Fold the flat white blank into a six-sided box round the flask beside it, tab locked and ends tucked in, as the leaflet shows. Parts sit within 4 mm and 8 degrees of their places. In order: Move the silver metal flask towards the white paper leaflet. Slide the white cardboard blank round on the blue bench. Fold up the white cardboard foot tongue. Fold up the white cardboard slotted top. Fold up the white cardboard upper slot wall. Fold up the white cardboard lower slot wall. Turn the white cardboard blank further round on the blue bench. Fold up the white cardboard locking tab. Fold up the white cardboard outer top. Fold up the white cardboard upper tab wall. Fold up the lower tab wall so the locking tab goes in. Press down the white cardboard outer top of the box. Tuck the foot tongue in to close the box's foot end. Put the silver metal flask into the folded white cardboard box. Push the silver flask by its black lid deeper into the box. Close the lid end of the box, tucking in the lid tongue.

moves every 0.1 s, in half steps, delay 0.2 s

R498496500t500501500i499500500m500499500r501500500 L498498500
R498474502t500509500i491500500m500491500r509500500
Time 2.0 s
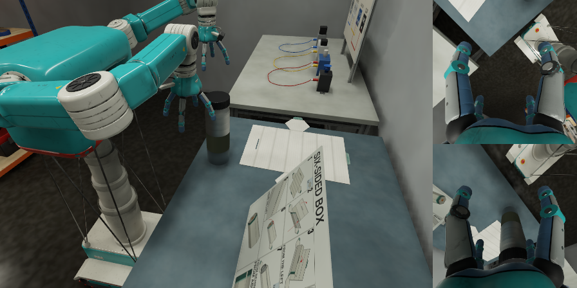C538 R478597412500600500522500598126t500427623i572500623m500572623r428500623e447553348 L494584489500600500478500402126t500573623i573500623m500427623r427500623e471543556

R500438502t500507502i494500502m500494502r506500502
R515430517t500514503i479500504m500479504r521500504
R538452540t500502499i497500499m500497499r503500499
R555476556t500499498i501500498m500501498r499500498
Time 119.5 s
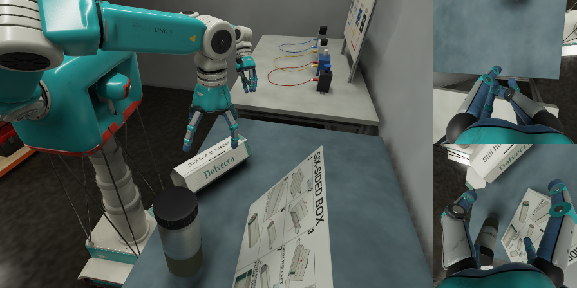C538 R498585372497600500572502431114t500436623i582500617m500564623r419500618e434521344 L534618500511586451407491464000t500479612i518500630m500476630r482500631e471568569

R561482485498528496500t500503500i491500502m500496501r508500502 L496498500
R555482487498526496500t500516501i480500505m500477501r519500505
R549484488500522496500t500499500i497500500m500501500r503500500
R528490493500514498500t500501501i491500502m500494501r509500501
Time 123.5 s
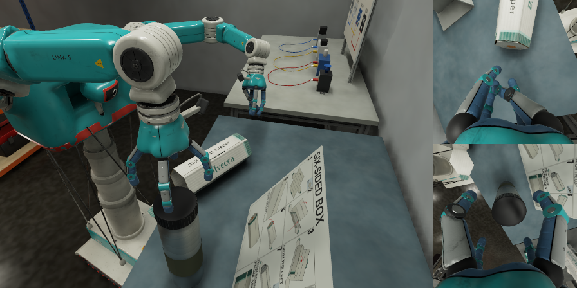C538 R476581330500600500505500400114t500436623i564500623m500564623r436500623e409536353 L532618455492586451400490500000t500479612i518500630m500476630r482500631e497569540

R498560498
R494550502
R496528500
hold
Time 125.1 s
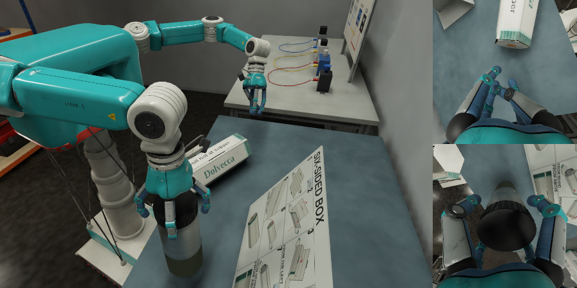C538 R477599327499600501506501400094t500443623i554500623m500551623r444500623e408542347 L533618455492587451400490499000t500479612i518500630m500476630r482500631e497569541

Rt500504500i495500500m500495500r505500500
Rt500504500i495500500m500499500r505500500
Rt500504500i495500500r505500500
Rt500504500i499500500m500501500r505500500
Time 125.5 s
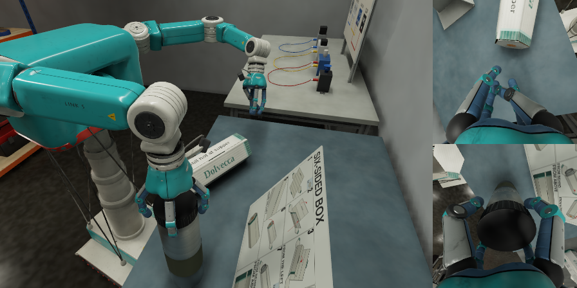C538 R477599327499600501506501400084t500448623i548500623m500546623r450500623e408542347 L533618455492587451400490499000t500479612i518500630m500476630r482500631e497569541

Rt500503500i501500500r505500500
Rt500504500i501500500r505500500
Rt500504500r505500500
Rt500505500r501500500
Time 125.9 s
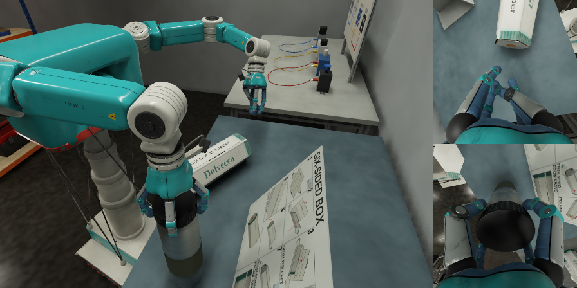C538 R477599327499600501506501400080t500453623i547500623m500546623r455500623e408542347 L533618455492587451400490499000t500479612i518500630m500476630r482500631e497569541

Rt500505500
Rt500501500i498500500m500498500r502500500
Rt500512497i481500497m500481497r519500496
Rt500522494i465500491m500466491r534500489
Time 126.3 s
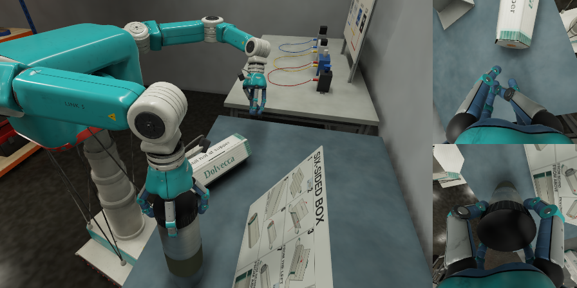C538 R477599328499600501506501400076t500457623i548500623m500547623r457500623e408542347 L533618455492587451400490499000t500479612i518500630m500476630r482500631e497569541

R498492500t500529491i458500486m500459485r541500483
R498478500
R498468502t500527491i462500487m500463487r536500485
R500474502r534500486
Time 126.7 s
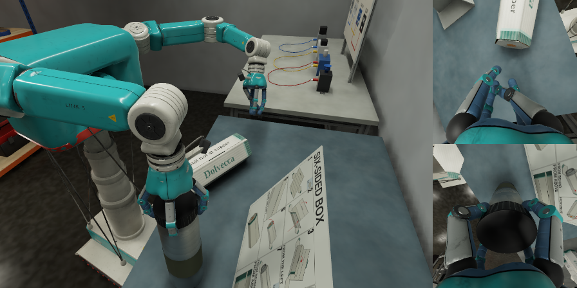C538 R477600327499600501506501400068t500460623i543500622m500541622r462500622e408542347 L533618455492587451400490499000t500479612i518500630m500476630r482500631e497569541

R498486502
Re500494504
hold
hold
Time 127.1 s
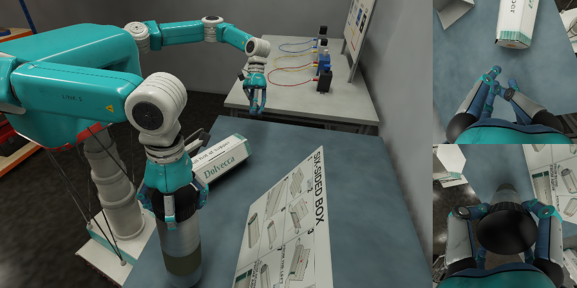C538 R477596327499600501506501400066t500461622i543500622m500540622r463500622e408541348 L533618455492587451400490499000t500479612i518500630m500476630r482500631e497569541

hold
hold
R490454502502500498500 L494510494
R480420505504502494500 L489524486
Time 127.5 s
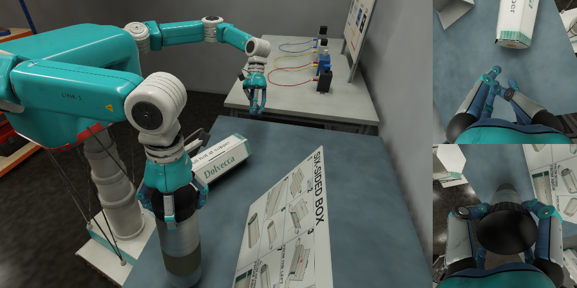C538 R477596327499600501506501400066t500461622i543500622m500541622r463500622e408541348 L533618455492587451400490499000t500479612i518500630m500476630r482500631e497569541

R460442508510504490500 L485524487
R440486511515504485500e411452444 L487520489
R432508511519504483500 L489518488502500500500
R421516516521504479500 L489522486
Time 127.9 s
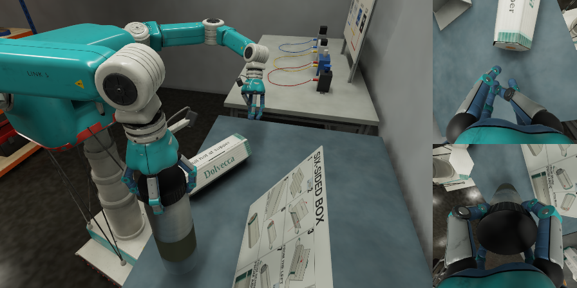C538 R471586329504600506505506400066t500461622i542500622m500541622r463500622e401534345 L532623453492587451400490499000t500479612i518500630m500476630r482500631e498571540

R409522520525504477500 L489528486
R399526521527504475500 L489530488
R397526523527506473500e358520457 L490530490
R399526525527506473500e360528470 L492534492
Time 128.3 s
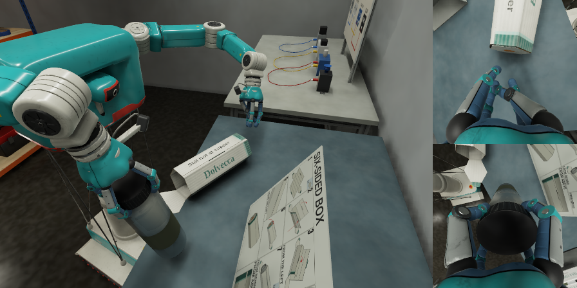C538 R454591333521595521504521402066t500461622i542500622m500541622r463500622e376529331 L530629449492587451401490499000t500479612i518500630m500476630r482500631e498573537

R401526523527504475500e365540482 L492532494500500500500
R399530521529504475500e366546494 L490530492
R399528521529506475500 L488528491
R399528523527506475500 L486524491
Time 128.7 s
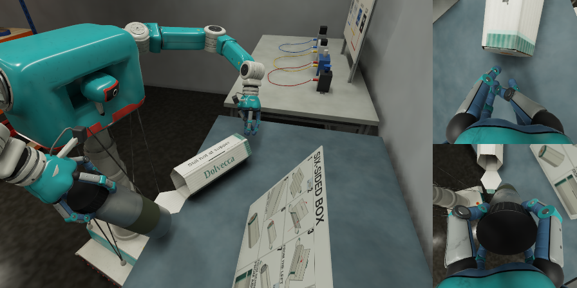C538 R433597338540583538506539408066t500461622i542500622m500541622r463500622e345535324 L528637447491587452401490499000t500479612i518500630m500476630r482500631e498577535

R405528520525504475500 L486522491
R437516513517502483500 L490512492
Ri462499486m501464487r534499486
R500496502i463499486m501464487r534499486
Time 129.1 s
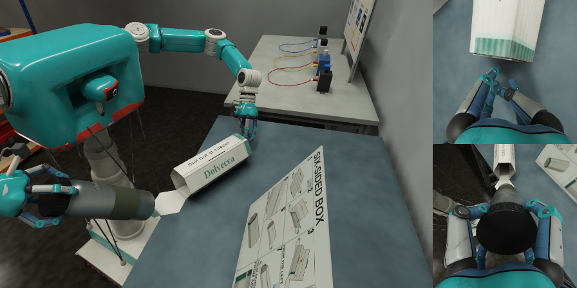C538 R413603343556566550511554416066t500461622i542500622m500541622r463500622e318545328 L525642445491587452401490499000t500479612i518500630m500476630r482500631e499580534

Ri463499486m501464487r534499486
R498496500502500498500i463499486m501464487r534499486
Ri463499487m501464487r534499486
Ri463499487m501464487r534499486
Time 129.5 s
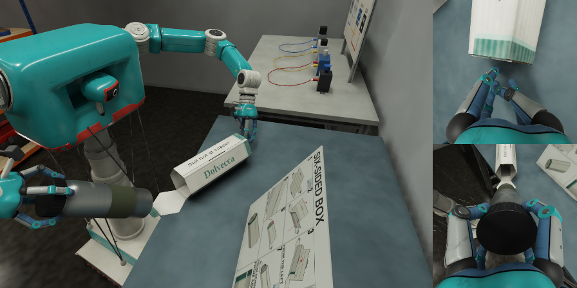C538 R412603343556565551511555417066t500461622i542500622m500541622r463500622e315545329 L525642445491587452401490499000t500479612i518500630m500476630r482500631e499581534

Ri463498486m501464487r534499486
Ri463498486m501464487r534498486
Ri463498486m501464487r534498486
Ri463498487m501464488r534498487
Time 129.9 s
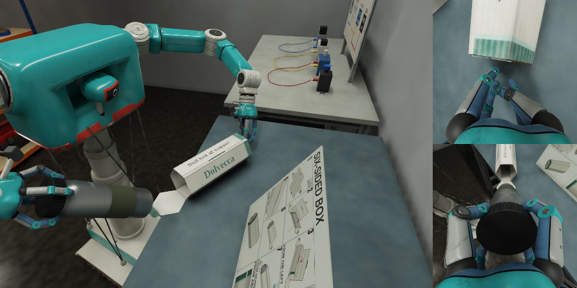C538 R412604343557565551511555417066t500461622i542500622m500541622r463500622e315545329 L525642445491587452401490499000t500479612i518500630m500476630r482500631e499581534

R498496502i463498487m501464488r534498487
Ri463498486m501464487r534498486
Ri463498486m501464487r534498486
R498496500502500498500i463498486m501464487r534498486
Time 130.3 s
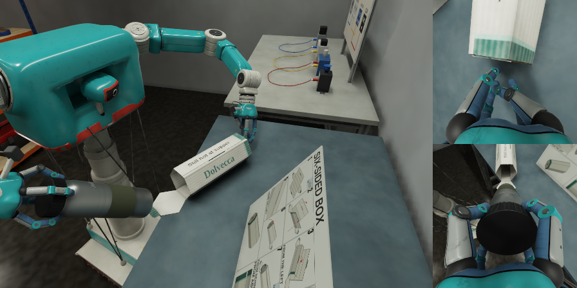C538 R412604343557565551511555417066t500461622i542500622m500541622r463500622e315545329 L525642445491587452401490499000t500479612i518500630m500476630r482500631e499581534

Ri463498486m501464487r534498486 L498498500
R498496502i463498486m501464487r534498486
Ri463498486m501464487r534498486
Ri463498486m501464487r534498486
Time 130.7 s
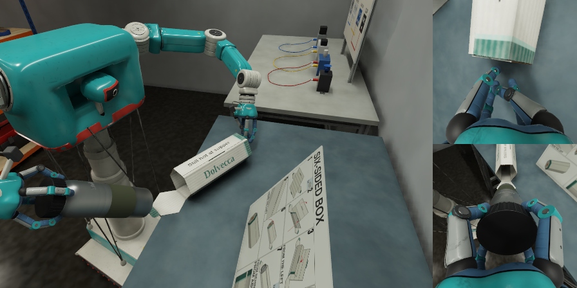C538 R412604343557564551512555417066t500461622i542500622m500541622r463500622e315545329 L525642445491587452401490499000t500479612i518500630m500476630r482500631e499581534

Ri463498486m501464487r534498486
Ri463498486m501464487r534498486
Ri463498486m501464487r534498486
Ri463498486m501464487r534498486
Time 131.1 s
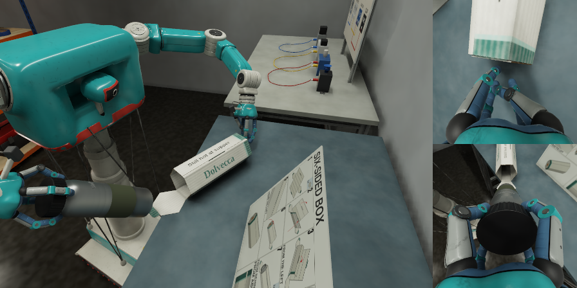C538 R412604343557564551512555417066t500461622i542500622m500541622r463500622e315545329 L525642445491587452401490499000t500479612i518500630m500476630r482500631e499581534

Ri463498486m501464487r534498486
Ri463498486m501464487r534498486
R498496500502502498500i463498486m501464487r534498486
Ri463498486m501464487r534498486
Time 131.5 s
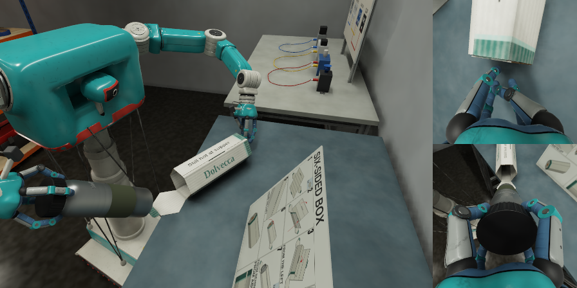C538 R412604343557564551512555417066t500461622i542500622m500541622r463500622e315545329 L525642445491587452401490499000t500479612i518500630m500476630r482500631e499581534

Ri463498486m501464487r534498486
R498494500i463498487m501464488r534498487
Ri463498487m502464488r534498487
Ri463498486m502464487r534498486
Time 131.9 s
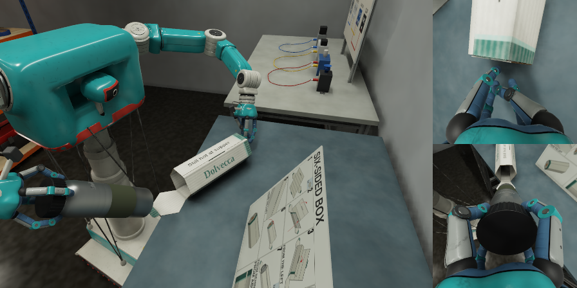C538 R412604343557564551511556418066t500461622i542500622m500541622r463500622e315545329 L525642445491587452401490499000t500479612i518500630m500476630r482500631e499581534

Ri463497486m502464487r534497486
R498496500i463497486m502464487r534497486
Ri463497486m502464487r534497486
Ri463497486m502464487r534497486
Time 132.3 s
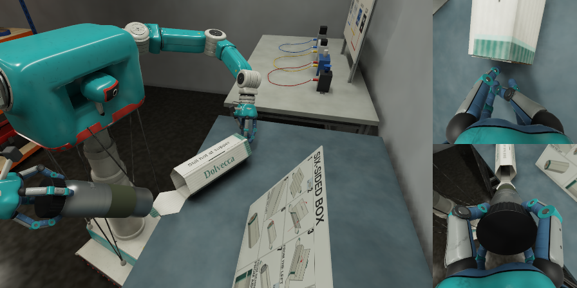C538 R412603343557564551511556418066t500461622i542500622m500541622r463500622e315545330 L525642445491587452401490499000t500479612i518500630m500476630r482500631e499581534

R496496500i463497486m502464487r534497486e496500502
R498500500502500496500i463497486m502464487r534497486e498502500
R500524502511500485500i463497486m502464487r534497486e508506494 L496498498
R504552506521500475500i463497487m502464488r534497487 L492500494
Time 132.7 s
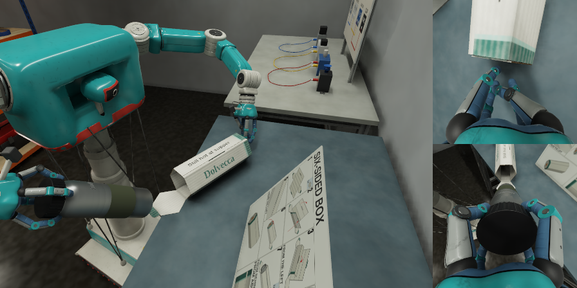C538 R412604343558564551511556418066t500461622i542500622m500541622r463500622e315545330 L525642445491587452401490499000t500479612i518500630m500476630r482500631e499581534

R506566506525500471500i463497487m502464488r534497487e485616481 L490500490500502500500e502498494
R506566506529498469500i463497487m502464487r534497487 L492498494
R510582510536496458500i463497487m502464487r534497487e459732488
R511618516550498446500i463497486m502464487r534497486e440900543 Le496502498
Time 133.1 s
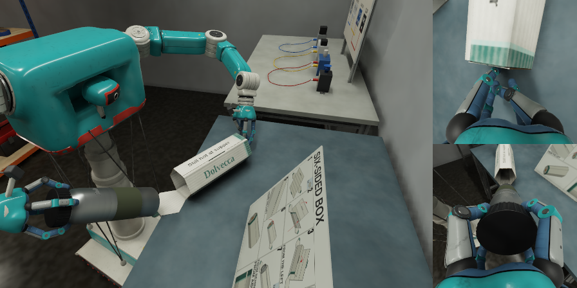C538 R413611343563554555517560422066t500461622i542500622m500541622r463500622e317549328 L524643443491587452401490500000t500479612i518500630m500476630r482500631e499582533

R515646517561506433500i463497486m502464487r534497486e435954575
R506672504575522426500i463497487m502464488r534497487e421988616
R493676480580542422500i463497486m502464487r534497487
R480674457581558428500i463497486m502464487r534497487 L496494500
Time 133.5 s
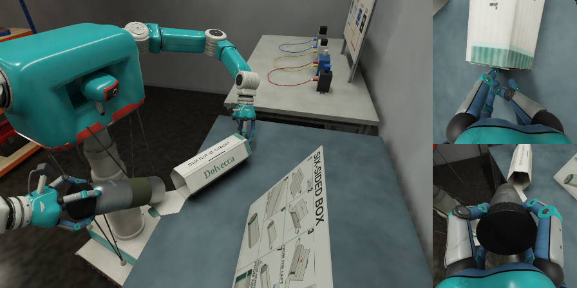C538 R421618354549551571535562430066t500461622i542500622m500541622r463500622e327557321 L524643443491587452401490500000t500479612i518500630m500476630r482500631e499581533

R469656439569566443500i463497486m502464487r535497487 Li502500501
R461630438552564462500i463497486m502464487r534497486
R468590461533546480500i463497487m502464488r534497487
R505526512i463497487m502464488r534497487
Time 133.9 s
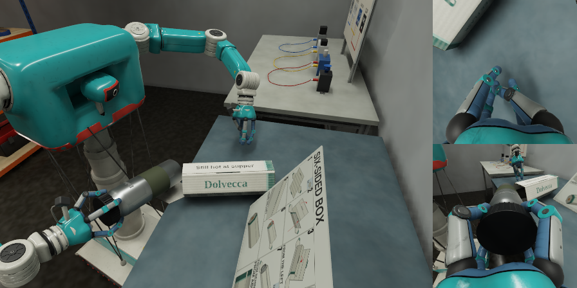C538 R427635356564511576550569448066t500461622i542500622m500541622r463500622e328606329 L524643443491587452401490500000t500479612i518500630m500476630r482500631e499581533

R544492536i464497487m502463487r534497487
R548500544502500498500i464497487m502463487r534497487
R550498550502500496500i464497487m502463487r534497487
R555498554502500496500i464497487m502463487r534497487
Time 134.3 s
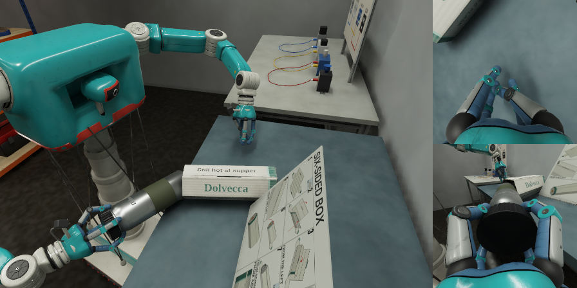C538 R429644357574502567546571447066t500461622i541500622m500541622r463500622e322626345 L524643443491587452401490500000t500479612i518500631m500476630r482500631e499581533

R561498553i464497487m502463487r534497487
R559498553i464497487m502463487r534497487e546516504
R552496552i464497487m502463487r534497487e544512502
R546496546i464497487m502463487r534497487e540512506
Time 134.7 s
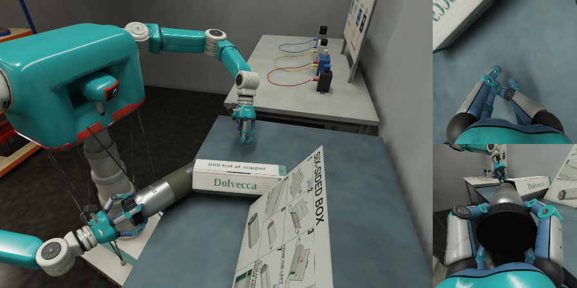C538 R442644368574500567547571448066t500461622i541500622m500541622r463500622e331631348 L524643443491587452401490500000t500479612i518500631m500476630r482500631e499581533

R534496532i464497487m502463487r534497487e530510509
R519496521i464497487m502463487r534497487e520508507
R506496510i464497487m502463487r534497487e508506506
Ri464497487m502463487r534497487e504504504
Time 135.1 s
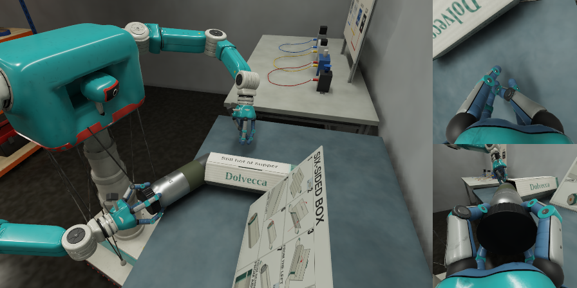C538 R451644376574500567547571448066t500461622i541500622m500541622r463500622e340633348 L524643443491587452401490500000t500479612i518500631m500476630r482500631e499581533

Ri464497487m502463487r534497487
Ri464497487m501463487r534497487
Ri464497487m501463487r534497487 L498492498
R488492499i464497487m501463487r534497487 L490464490504502498500
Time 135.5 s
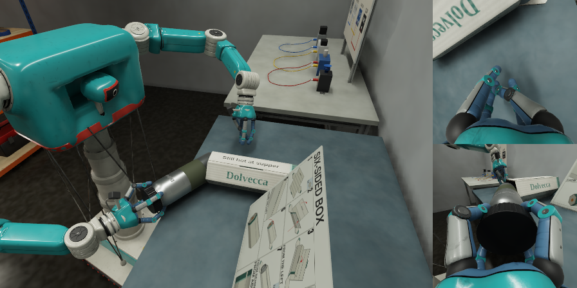C538 R451644377574500567547571448066t500461622i541500622m500541622r463500622e341633348 L524643443491587452401490500000t500479612i518500631m500476630r482500631e499581533

R472488495i464497487m501463487r534497487 L481432481508504496500
R441486487i464497487m501463487r534497487 L477418475510506496500
R417486476t500525492i464497487m501463487r534497487 L473422471510506496500
R426484451500498498500i464497487m501463487r534497487 L464442460514508495500
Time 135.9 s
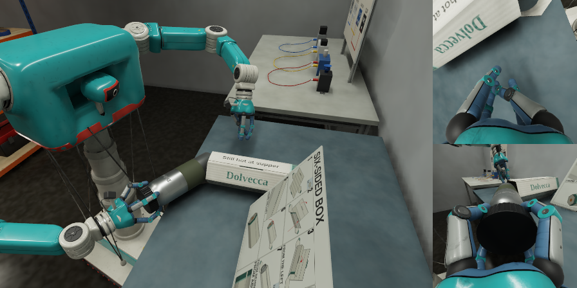C538 R447643376574500567547571448066t500461622i541500622m500541622r463500622e338633348 L521634440492589455400492502000t500479612i518500631m500476630r482500631e500577531

R447482426500494498500i464497487m501463487r534497487 L455462446518512493500
R462482408500494500500i464497487m501463487r534497487 L451482436522514491500
R465480404500494500500i464497487m501463487r534497487 L447496434524514491500
R468480405498494500500i464497487m501463487r534497487 L443500435524514491500
